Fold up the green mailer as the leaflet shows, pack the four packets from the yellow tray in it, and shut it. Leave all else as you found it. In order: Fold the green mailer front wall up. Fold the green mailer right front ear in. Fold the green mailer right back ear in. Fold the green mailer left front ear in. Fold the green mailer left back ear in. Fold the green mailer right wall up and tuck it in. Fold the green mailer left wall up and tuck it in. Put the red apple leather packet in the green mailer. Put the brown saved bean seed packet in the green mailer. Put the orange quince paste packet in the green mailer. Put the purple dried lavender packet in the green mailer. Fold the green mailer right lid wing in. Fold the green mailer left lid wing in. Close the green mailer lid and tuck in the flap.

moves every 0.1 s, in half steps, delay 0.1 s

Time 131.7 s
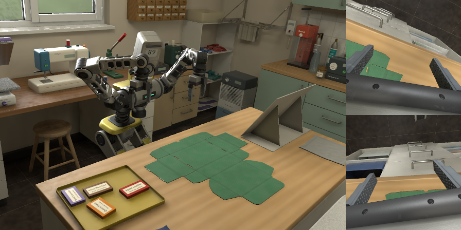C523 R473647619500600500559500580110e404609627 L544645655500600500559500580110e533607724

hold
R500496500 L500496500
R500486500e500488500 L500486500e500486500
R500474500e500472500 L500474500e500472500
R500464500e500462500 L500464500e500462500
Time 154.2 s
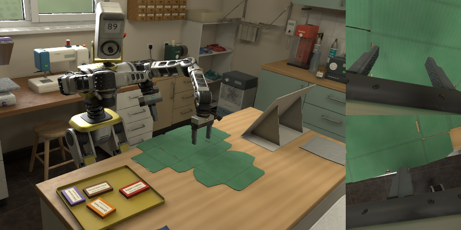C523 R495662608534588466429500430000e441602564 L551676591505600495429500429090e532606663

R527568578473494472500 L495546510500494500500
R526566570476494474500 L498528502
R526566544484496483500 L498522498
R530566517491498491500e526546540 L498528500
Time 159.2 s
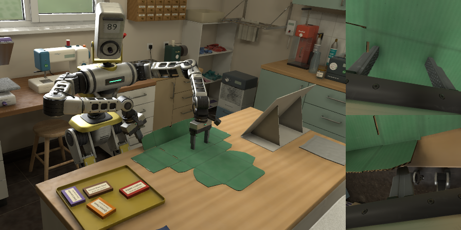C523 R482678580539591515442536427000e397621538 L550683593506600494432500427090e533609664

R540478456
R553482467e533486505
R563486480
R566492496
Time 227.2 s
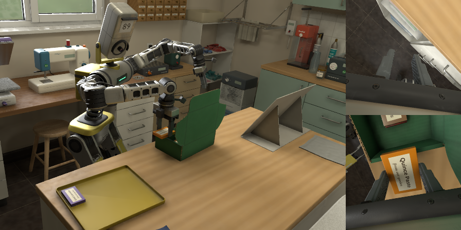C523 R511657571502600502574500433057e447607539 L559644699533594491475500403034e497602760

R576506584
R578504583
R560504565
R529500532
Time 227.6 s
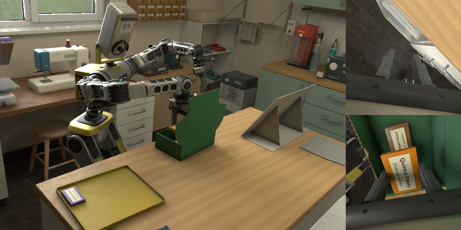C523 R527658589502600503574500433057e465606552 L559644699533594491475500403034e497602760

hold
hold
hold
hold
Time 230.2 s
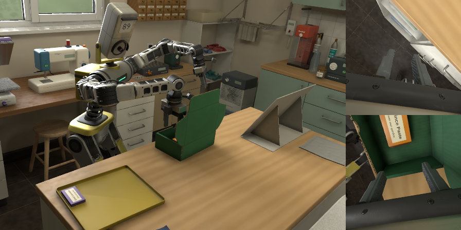C523 R512656573503600503574500433070e449607541 L559644699533594491475500403034e497602760

R420500411e404516462
R420502411
R420504413500500502506
R422506411498502502500
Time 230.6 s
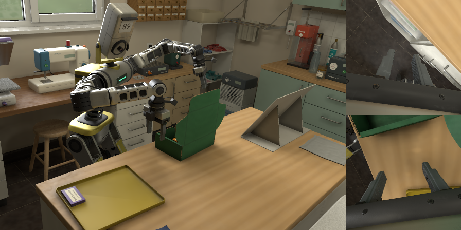C523 R495656553503600503574500433070e428611532 L559644699533594491475500403034e497602760

R424508408498504502511
R424512408498506502500
R424514410498506502516
R424512410498506502500
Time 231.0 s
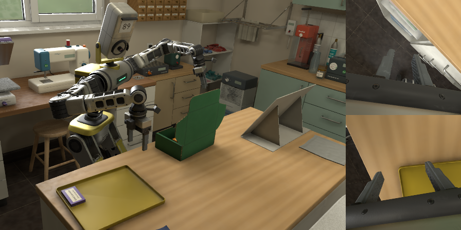C523 R478658533502600502572500430086e409619529 L559644699533594491475500403034e497602760

R424512408498506502505
R424512408498506502500
R424512408498506502505
R424512410498506500500
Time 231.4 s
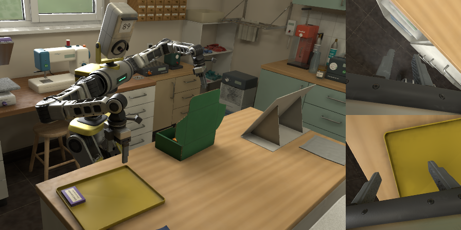C523 R459661511501600501568500427096e393626532 L559644699533594491475500403034e497602760

R424512410498506500505
R424512408498506502500e483514508
R426514408498506502505e492510505
R426512408498506502500e498504502
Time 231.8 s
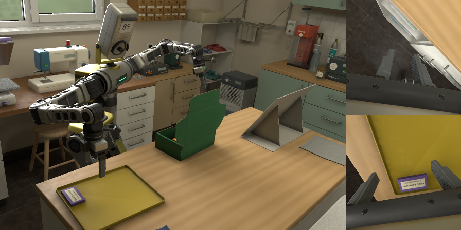C523 R442664491500600501565500424106e388629534 L559644699533594491475500403034e497603760

R430510414e506498499
R457508448498502500500
R488502483498502500500
R502498498
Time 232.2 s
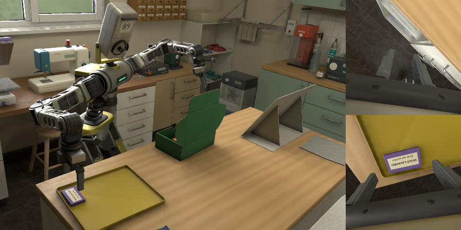C523 R432665479500600501563500422106e389629533 L559644699533594491475500403034e497602760

hold
hold
hold
R500538498500498500500
R500574498500496500500
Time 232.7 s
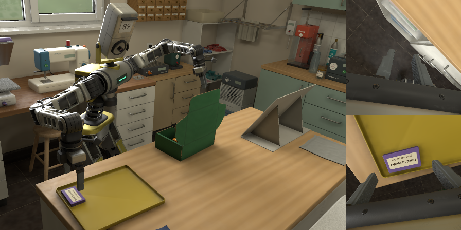C523 R433666479500600500563500423106e388629534 L559644699533594491475500403034e497602760

R498578498
R498558500
R500534502
R500516500500500500472
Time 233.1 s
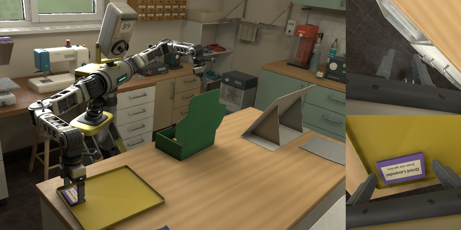C523 R432680479500600500564500424106e387630534 L559644699533594491475500403034e497602760

R500506500
hold
hold
R500494500
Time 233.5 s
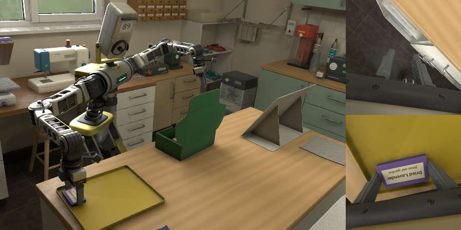C523 R432682479500600500564500423087e386630534 L559644699533594491475500403034e497602760

R500464500
R502434504
R516428517
R531440533500498500500
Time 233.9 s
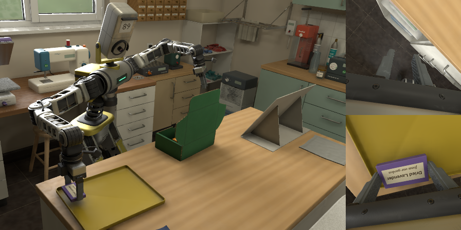C523 R433675479500600500564500423087e387629534 L559644699533594491475500403034e497602760

R551460560500496500500
R565476581500496500500
R574484590500494500500
R576486592502494500500
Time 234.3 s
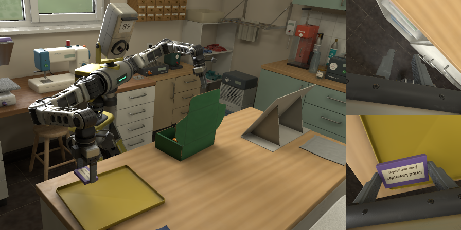C523 R443665491500600499566500425087e387629534 L559644699533594491475500403034e497602760

R576486592502496500500
R578486591502496500500
R579486593502494500500
R579486593502494500500
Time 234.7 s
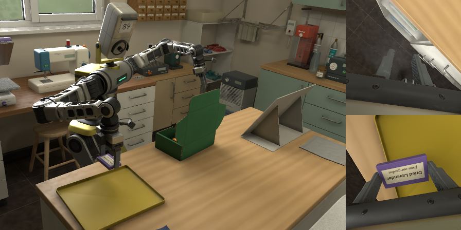C523 R462661514500600499569500428087e396625531 L559644699533594491475500403034e497602760

R578486591502494500500e561472491
R576484592e566462494
R576484592500496498500e570464496
R576484590500494498500e578466501
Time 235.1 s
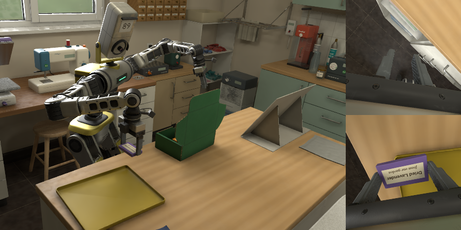C523 R478658534499600500572500430087e410618529 L559644699533594491475500403034e497602760

R578490589e587468506
R580494587502498500500e592468514
R580500585502498500500e592472520
R580502583e593474528
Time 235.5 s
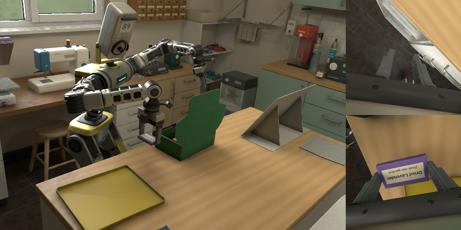C523 R496656553499600500574501433087e431611532 L559644699533594491475500403034e497602760

R582504583e594476536
R581506581
R581506581
R582504583
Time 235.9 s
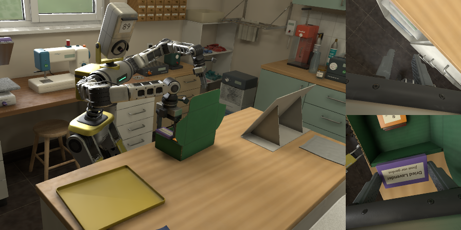C523 R511657569499600500574501433087e446607539 L559644699533594491475500403034e497602760

R582504583
R575504576
R546502546
R515500515
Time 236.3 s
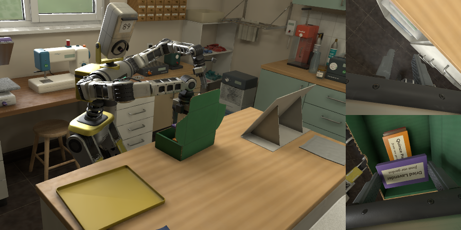C523 R530658589499600500574501433087e467607555 L560644699533594491475500403034e497602760

hold
R500500496
hold
hold
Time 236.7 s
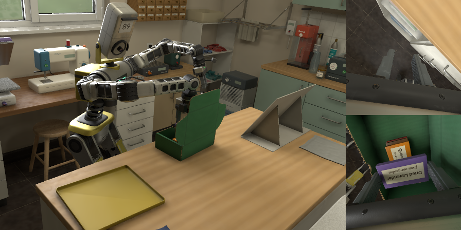C523 R530658589500600500574500433087e467607555 L559644699533594491475500403034e497602760

R500540498
R500578498
R500574500
R500542500
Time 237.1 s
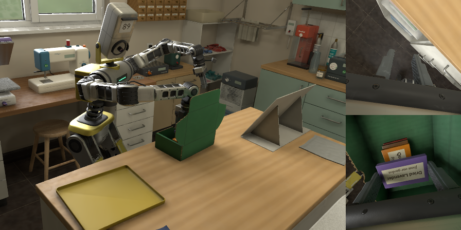C523 R530670589499600500574501433087e468612554 L560644699533594491475500403034e497602760

R498520500
R498510500500500500510
hold
hold
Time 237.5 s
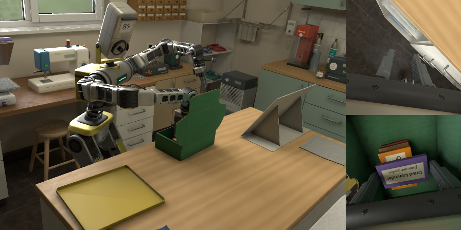C523 R530673589500600500574500433097e468613553 L559644699533594491475500403034e497602760

hold
R502492500
R502460500e496474504
R498426502
R491416509
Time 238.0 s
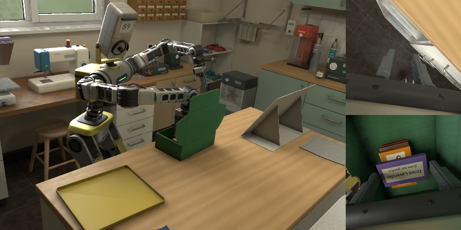C523 R530667589500600500574500433097e467609554 L560644699533594491475500403034e497602760

R481424516
R465440531
R454454542
R468476529
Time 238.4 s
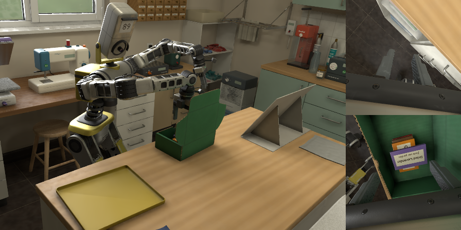C523 R525652594500600500574500433097e464602554 L559644699533594491475500403034e497602760

R489492509500500500500
hold
hold
B500500499
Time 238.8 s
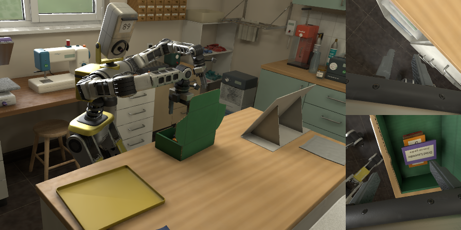C523 R522650597500600500574500433097e464601554 L559644699533594491475500403034e497602760

B500500491
B500500477
L500500498 B500500462
R500500496 L500500496 B500500449
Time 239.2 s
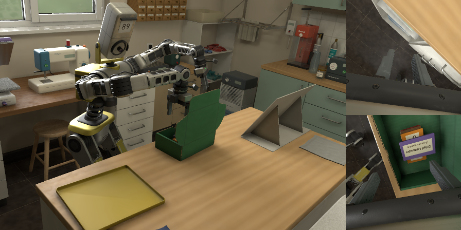C523 R519650592500600500571500430097e461601553 L561644693533594489470500404034e500602758

B500500438
L500500498 B500500432
B500500431
R498500500 B500500433
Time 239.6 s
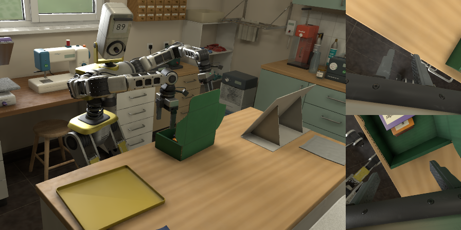C523 R502650572500600500554500416097e434601546 L565644661530594483451500413034e520602736

B500500439
R500500500 B500500448
B500500461
R502500502 B500500477
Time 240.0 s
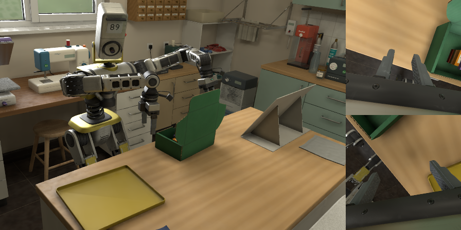C523 R486650559500600500540500408097e416602544 L563644637527594478437500422034e531602719

L502500502
R502500504 L502500504
R502500502
hold
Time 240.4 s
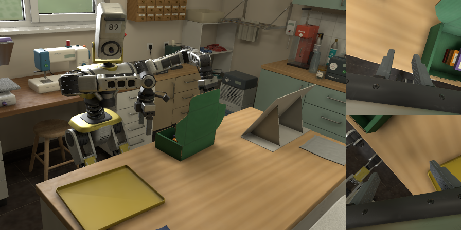C523 R485650559500600500539500408097e414601545 L563644636526594478436500423034e532602717

hold
hold
hold
R528472496508488479492 L507482487498526498500
R556442493518476456483 L514464475494552499500
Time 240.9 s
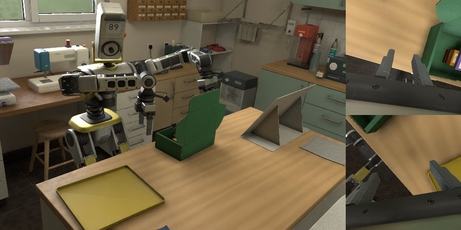C523 R486649559502600501540500408092e415601545 L563644636526594477434500425034e531602717

R566430492522474450500 L517458470492562499500
R568432492522474450491 L517460470492562499500
R568432492521472448500 L517460470494562497500
R565432490521472448492 L517462468494562497511
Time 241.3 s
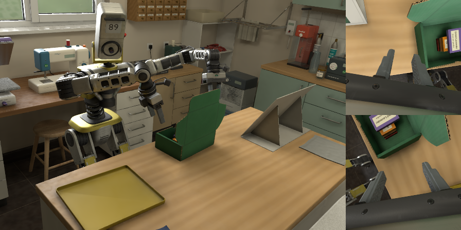C523 R502632557540589523559495420071e411606542 L567633628511592461406498467034e533602713

R565432490521474448500 L515470465492564497500
R568434492521474448491 L514484459492564497525
R568434494520474450500 L512504453492562499500
R562438493518476452500 L510516449494558499500e508504427
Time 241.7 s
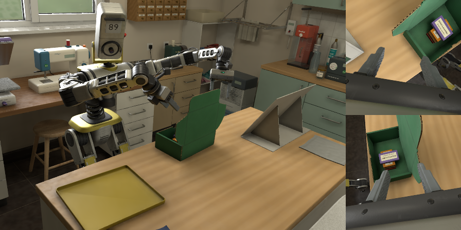C523 R516617555562563546570482431054e417612543 L570630619492589455401498514070e536603701

R538462495511484469500 L505512467496536498500
R512488499505494490500 L501504488498512498500
hold
R500500502
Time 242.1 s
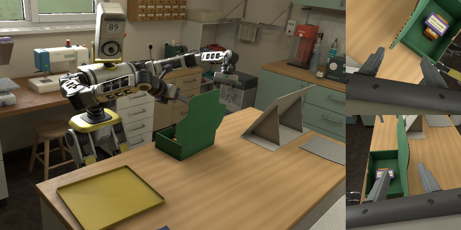C523 R521612555566551554572476435054e422614544 L571631615486588455405500530070e536603694

hold
hold
hold
R500498502 L500498502
L500496502
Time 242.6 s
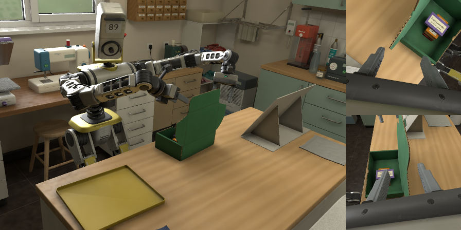C523 R521612554566552554572476435054e422614544 L571631615486588455405500530070e536603695

hold
hold
hold
R520506520 L497522488
R540510539 L494542478
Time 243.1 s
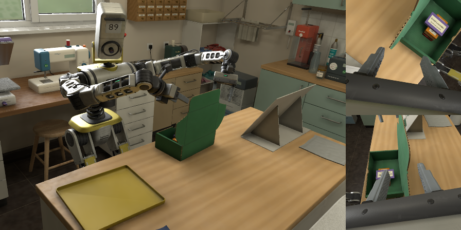C523 R522612555567551554572476435054e423614545 L571631615486588455404500530070e536604694

R550512544 L494552474
R546510540 L494548476
R531508529500500500500 L495534484
R516506517500500500460 L497518492500500500460
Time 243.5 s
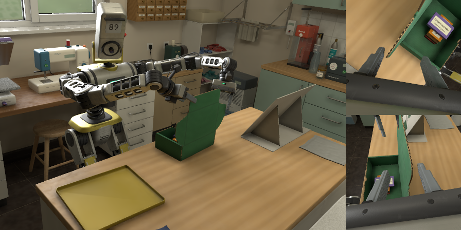C523 R532615564566552554572476435054e430614549 L569642610486588455405500530070e537607693

R507504505502500500460 L500508496500500500460
R500504504498500498460 L500504498500500500460
R494506505484500483485 L500502500500500500468
R489506509471500468500
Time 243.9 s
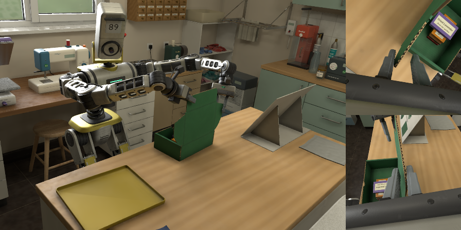C523 R533616566566552554572476435009e431614549 L569643609486588455405500530022e537608693

R487506509469500463500e443520467
R487508509471500466500
R489508507473500470500
R488510505473498470500
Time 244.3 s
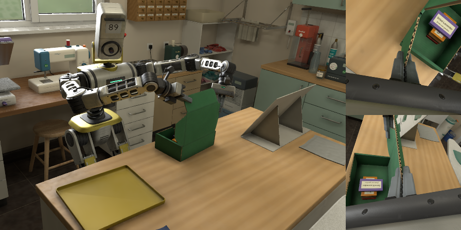C523 R530617568579544542561444445002e418619542 L569643609486588455405501531002e537608693

R490510505473498468500
R490512505473500468500
R490514505473500468500
R490514505473498470500
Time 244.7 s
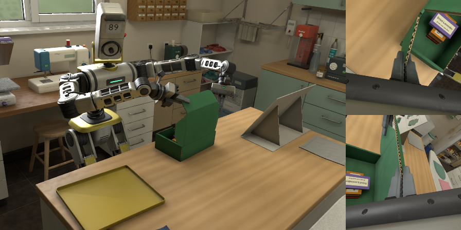C523 R529619570587534535548424457002e413622540 L569643609486588455405501531002e537608693

R492514503473498470500
R494516503473500470500
R494516503473500470500
R494516501473500470500
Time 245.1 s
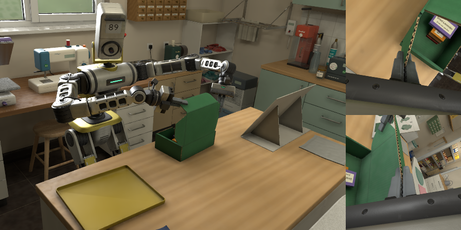C523 R527622571594518529525406477002e407628538 L569643609486588455405501531002e537608693

R496522498467500463500
R496526498458500456500
R498524498462500459500
R498518498473500472500
